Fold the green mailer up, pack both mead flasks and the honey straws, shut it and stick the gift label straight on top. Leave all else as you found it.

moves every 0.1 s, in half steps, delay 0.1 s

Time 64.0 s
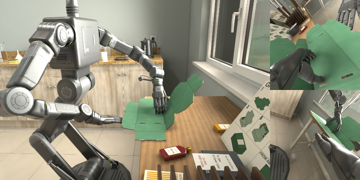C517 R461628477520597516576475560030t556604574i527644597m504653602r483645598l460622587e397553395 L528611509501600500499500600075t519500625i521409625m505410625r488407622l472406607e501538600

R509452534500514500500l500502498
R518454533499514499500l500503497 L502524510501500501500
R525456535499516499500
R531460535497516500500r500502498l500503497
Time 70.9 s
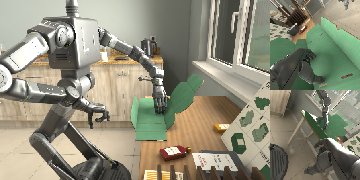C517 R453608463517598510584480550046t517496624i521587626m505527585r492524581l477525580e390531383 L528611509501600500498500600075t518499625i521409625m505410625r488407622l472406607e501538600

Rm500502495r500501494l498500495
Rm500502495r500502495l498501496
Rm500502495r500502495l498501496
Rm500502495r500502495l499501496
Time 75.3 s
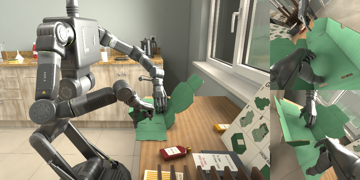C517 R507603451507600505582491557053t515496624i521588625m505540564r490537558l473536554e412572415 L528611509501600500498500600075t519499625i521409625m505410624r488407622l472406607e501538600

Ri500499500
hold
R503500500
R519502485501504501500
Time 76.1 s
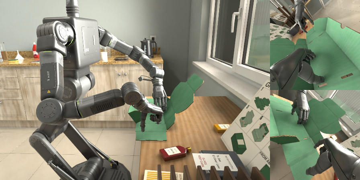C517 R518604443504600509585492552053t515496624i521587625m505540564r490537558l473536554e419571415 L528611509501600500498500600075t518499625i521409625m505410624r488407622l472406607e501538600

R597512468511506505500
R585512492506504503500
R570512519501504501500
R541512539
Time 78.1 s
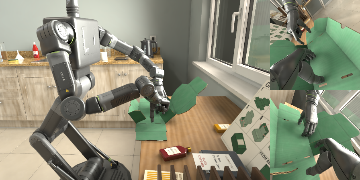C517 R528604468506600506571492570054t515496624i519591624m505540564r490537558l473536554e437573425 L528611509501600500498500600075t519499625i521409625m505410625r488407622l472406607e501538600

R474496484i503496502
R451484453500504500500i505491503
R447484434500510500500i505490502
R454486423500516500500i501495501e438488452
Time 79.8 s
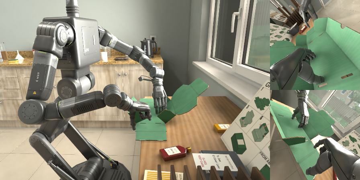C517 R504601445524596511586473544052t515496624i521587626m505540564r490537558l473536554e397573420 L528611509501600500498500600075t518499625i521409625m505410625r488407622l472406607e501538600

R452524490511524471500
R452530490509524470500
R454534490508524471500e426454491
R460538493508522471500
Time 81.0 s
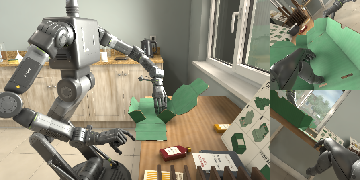C517 R487627439571571505571429505052t515496624i521587626m505540564r490537558l473536554e381562411 L528611509501600500498500600075t518499625i521409625m504410625r488407622l472406607e501538600

R520448497500498503500e482490499
R514432494i499502499
R517422497500496506500i499503498
R524416509499492507500i499505498
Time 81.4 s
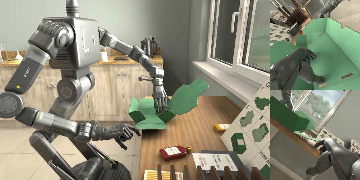C517 R493616438570572505571430506052t515496624i521585626m505540564r490537558l473536554e378560411 L528611509501600500498500600075t518499625i521409625m504410625r488407622l472406607e501538600

R528414529500490508500i500505498
R524416545499488507500i500505500e465560659
R514426558499488507500i501503501e485558670
R510442565499490510500i502496502e508540634
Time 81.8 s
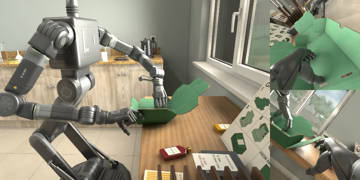C517 R497601444566575510574433511054t515496624i520590624m505540564r490537558l473536554e372567429 L529611509501600500498500600075t519499625i521409625m503410625r488407622l472406607e501538600

R510454573499490510500i502492503e518528606
R512468580499488510500i502491502e522520584
R511484582497488509500i500492501e523514569
R511498576499488507500i499495500
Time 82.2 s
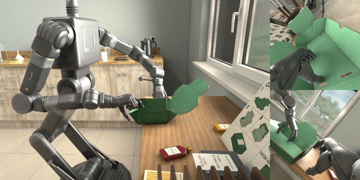C517 R498591458560579513577439518051t515496624i522584627m505540564r490537558l473536554e375573453 L529611509501600500498500600075t519499625i521409625m503409625r488407622l472406607e501538600

R507504548i498502498
R500500489501500499500i498508497
R495500438501508496500
R493510417501510493500i500510497e477488431
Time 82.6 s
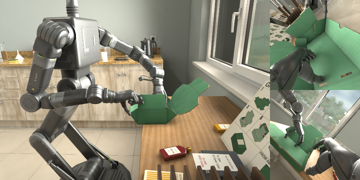C517 R498591467558580515577441521051t515496624i520583625m505540564r490537558l473536554e376574459 L529611509501600500498500600075t519498625i521409625m503409625r488407622l472406607e501538600

R495524418501512493500i502509499e475482419
R494540422501512493500i504507500e476476406
R494550434503510491500i503498502
R493560441503510491500i500494502
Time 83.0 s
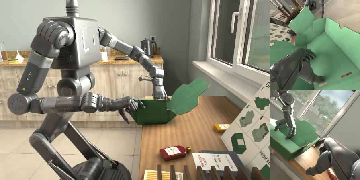C517 R497595451563577511576436515057t515496624i521595623m505540564r490537558l473536554e372571444 L529611509501600500498500600075t519498625i521409625m503409625r488407622l472406607e501538600

R493556449500510494500i499493502
R495536468
Ri499498500
R503500500500502500500
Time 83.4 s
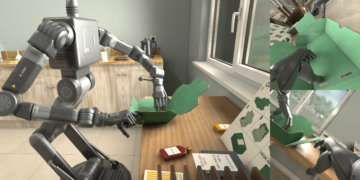C517 R495605440567574509574433510053t515496624i522588626m505540564r490537558l473536554e375561415 L529611509501600500498500600075t519499625i521409625m503410625r488407622l472406607e501538600

hold
R501500501500500500500
hold
R503500500
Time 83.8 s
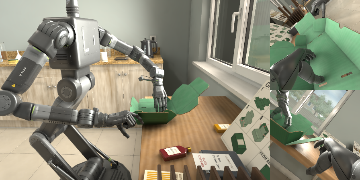C517 R495605440567574508573433509053t515496624i521587625m505540564r490537558l473536554e375561415 L529611509501600500498500600075t519499625i521409625m503409625r488407622l472406607e501538600

hold
Ri500501500m500499501
Rt500498500i500507501m500498515r500496506l501499502
Rt500495500i500510501m500516546r499502535l503496517
Rt500493499i500515499m499544558r496534561l503511544
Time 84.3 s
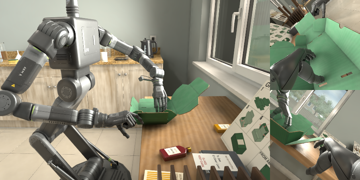C517 R495605440567574508573433509055t515495624i521592626m505538572r490535562l473536555e375561415 L529611509501600500498500600075t519499625i521409625m503409625r488407622l472406607e501538600

Rt500494499i500509499m499564544r496565555l500547551
Ri500506499m499552518r498564529l495569531
Ri500503499l492555507
Rm500511499r501515498l499526495
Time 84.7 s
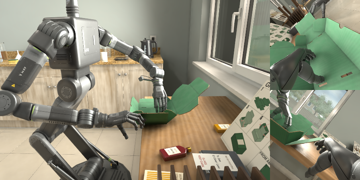C517 R495605440567574508573433509096t515488623i521604625m504599626r487595624l473587609e375561415 L529611509501600500498500600075t519499625i521409625m503409625r488407622l472406607e501538600

Rr500508498l500509496
Rl501505497
L497520509t496497500i500504501m501503501r500510500l500504501
Rr500501500 L495500509t497485500i500510501m501507501l500510502
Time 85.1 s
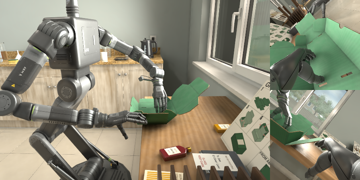C517 R495605440567574508573433509096t515488623i521604625m504606625r487606621l472603603e375561415 L529611509501600500498500600075t519499625i521409625m503409625r488407622l472406607e501538600

L493470510t498468497i499518500m501511500
L483432509501500501500t502455490i499525497m500515498r500503500
R501498501 L473404508500496500500t503459486i499525494m500517497r500505500l500505500
L473410513499500504500t498509502i501500500m500500501r500502500l500501500
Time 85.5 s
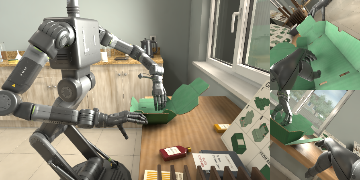C517 R496605440567574508574433509096t515488623i521604625m504606625r487607621l473602603e375561415 L527605510500600501498499600032t517470623i520426625m504420625r488417622l472416609e501535603

L486448512t497519507i501497502m500501502r500506500l500506500
Lm500502502r500510500l500510500
L503500500m500505500r500511500l500511500
L501498501m500505500r500505500l500504500
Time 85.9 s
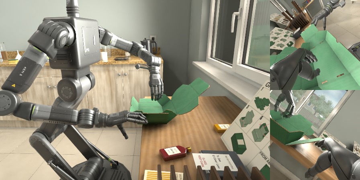C517 R496605440567574508573433509096t515488623i521604625m504606625r487607621l473602603e375561416 L523593512499600500498500600030t515473624i521431625m504426625r488423622l472422609e500531607

L500480508497504503500t500501500m500503500r500503500l500502500
L503462520495510509500
L519466529492516514500
L532482536489522520500
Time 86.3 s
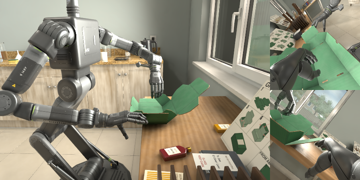C517 R496605440567574508573433509096t515488623i521604625m504606625r487607621l473602603e375561416 L523590514496600498501502600029t515475624i521432625m504431625r488430622l472428609e500529609

L541494539486526523500
L543496536484528523500
L543498536485528522500
L542502534486528520500
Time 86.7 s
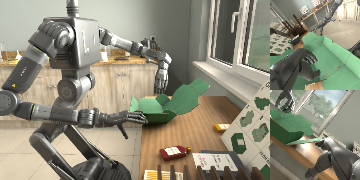C517 R496605440567574508573433509096t515488623i521604625m504606625r487607621l473602603e375561416 L531587522478597490520515597029t515475624i521432625m504431625r488431622l472428609e501531606

L538518530488526519500
L529538525491520516500
L516556515496512510500
L506562506
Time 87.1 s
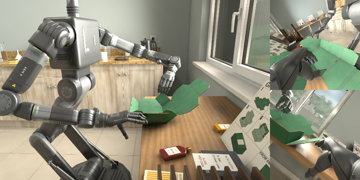C517 R496605440567574508574433509096t515488623i521604625m504606625r487607621l473602603e375561416 L537592528464592486532526591029t515475624i521432625m504431625r488431622l472428609e504536595

L501542501e502510480
hold
L501500501
hold
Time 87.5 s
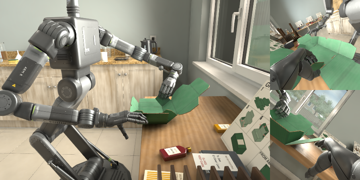C517 R496605440567574508574433509096t515488623i521604625m504606625r487607621l473602603e375561415 L537599528464592487533526591029t515475624i521432625m504431625r488431622l472428609e505537592

L500500500
hold
hold
L499498501
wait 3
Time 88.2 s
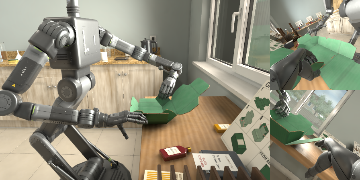C517 R496605440567574508574433509096t515488623i521604625m504606625r487607621l473602603e375561415 L537599529464592487533526591029t515475624i521432625m504431625r488431622l472428609e505537593

Lt500495500i500504500m500505500r500505500l500505500
hold
Li500504500m500505500r500505500l500505500
Lt500496500i500504500m500505500r500505500l500506500
Lt500496500i500504500m500505500r500505500l500506500
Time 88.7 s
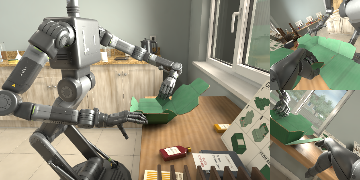C517 R496605440567574508574433509096t515488623i521604625m504606625r487607621l473602603e375561415 L537599529464592487533526591020t515471624i521435625m504436625r488436622l472433609e505537593

Lt500496500i500504500m500505500r500505500l500506500
Lt500496500i500504500m500505500r500505500l500506500
Lt500496500i500504500m500505500r500505500l500506500
Lt500495500i500504500m500505500r500505500l500506500
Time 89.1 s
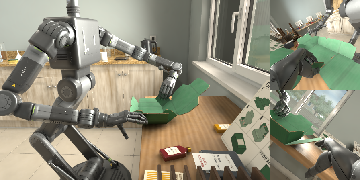C517 R496605440567574508574433509096t515488623i521604625m504606625r487607621l473602603e375561415 L537599528464592487533526591009t515466624i521441625m504443626r488442622l472441610e505537593

Lt500495500i500505500m500506500r500506500l500505500
Lt500495500i500505500
Lt500498500i500505500m500501499
Lt500494498i500503499m500503498r500503499l500502500
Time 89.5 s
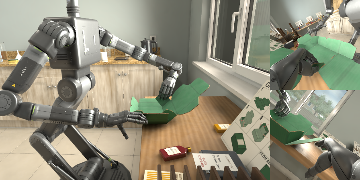C517 R496605440567574508574433509096t515488623i521604625m504606625r487607621l473602603e375561415 L537599528464592487533526591001t515462625i521445625m504447626r488448622l472447610e505537593

Lt502477490i499510495m500507496r500504498l500503500
Lt505463480i498517491m501512495r501505497
Lt506458474i498521488m501513493r501506497
L499500499503496497500t505460475
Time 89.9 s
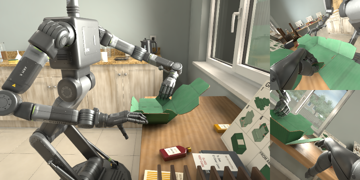C517 R496605440567574508574433509096t515488623i521604625m504606625r487607621l473602603e375561415 L537599528464592487533526591000t516459624i523446625m504448625r487450621l472450610e505537593

L491500495508490488500i494521489r501504498
L486502495514486480500t505461476i497522488
L483504495512486476500i498524488
L482504496509488473500
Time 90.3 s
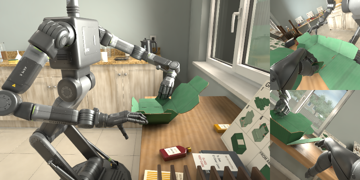C517 R496605440567574508573433509096t515488623i521604625m504606625r487607621l473602603e375561415 L536599527474596491529517594000t516458623i521446625m502449625r488450621l472450610e502535601

L480506498505490472500
L480508501502492469500
L480510501501494467500
L480510501502496469500
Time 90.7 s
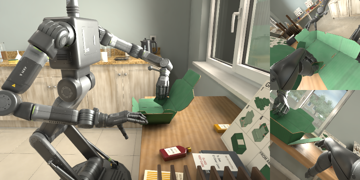C517 R496605440567574508573433509096t515488623i521604625m504606625r487607621l473602603e375561415 L532600526495600493526508596000t516458623i520446625m502449625r488451620l472450610e497533610

L480510501501496470500t505462476m504513493r500502499
L480510501499496469500e482488530
L483510500499496469500
L483512500499496469500
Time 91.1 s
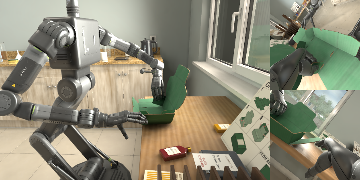C517 R496605440567574508573433509096t515488623i521604625m504606625r487607621l473602603e375561415 L529602526514599494524502597000t515458623i520446625m501449625r488451620l472450610e494532615

L482512499499496469500
L484510499499498475500t504462477i499525487
L493504499500500486500
hold
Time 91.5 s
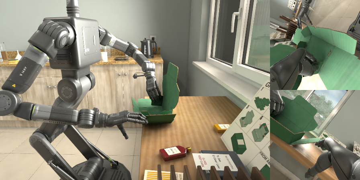C517 R496605440567574508573433509096t515488623i521604625m504606625r487607621l473602603e375561416 L526604526535594495522497598000t515458623i520445625m501449625r488451620l472450610e490532619

hold
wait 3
Lt503462477m504514492r500501500
hold
hold
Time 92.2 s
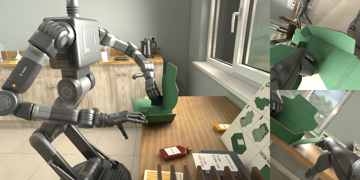C517 R496605440567574508573433509096t515488623i521604625m504606625r487607621l473602603e375561416 L526604526537593495522497597000t515458623i521445625m502449625r488451620l472450610e489532619

Re503496491
Re509490476 Li498525486m502513493
Re516482460
Re523476450
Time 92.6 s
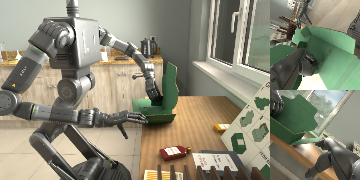C517 R496605440567574508573433509096t515488623i521604625m504606625r487607621l473602603e375560414 L526604526537593495522497597000t516458623i521445625m504449625r488451621l472450610e489532619

Re530472445 L501500499500500500500m499511494
Re535470445
Re537470447
Re540470449 Lt502462477m502513492
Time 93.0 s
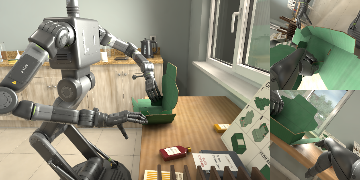C517 R496605440567574508573433509096t515488623i521604625m504606625r487607621l473602603e381555403 L526604526537593495522497598000t516458623i522446625m503449625r488451621l472450610e489532620

Re541470454
R501516493500496500500e537478466
R502550477500490497500e536494482
R516562471501486496500e539510493 Li498525486m503514492
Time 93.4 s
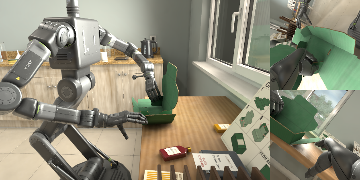C517 R496606440567574509573433510096t515488623i521604625m504606625r487607621l473602603e390549394 L526604526537593495522497598000t516458623i521446625m502449625r488451621l472450610e489532619

R542548479503488497500
R551510499501494501500
R537470522499498507500 Lm500512493
R517442538497498509500
